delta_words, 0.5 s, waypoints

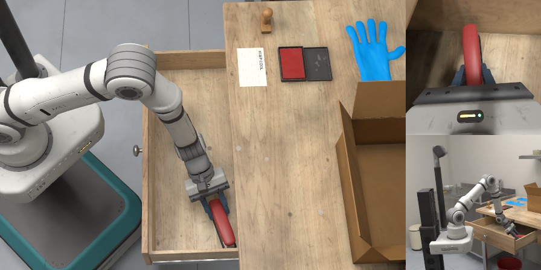R 49 1532 485, 34 75 -56, -93 18 -33, 36. Camera 1566, 0 90 43, 100 0 0

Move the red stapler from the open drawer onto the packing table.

R left 14 up 17 away 8 cw 1 tipleft 1 close 16
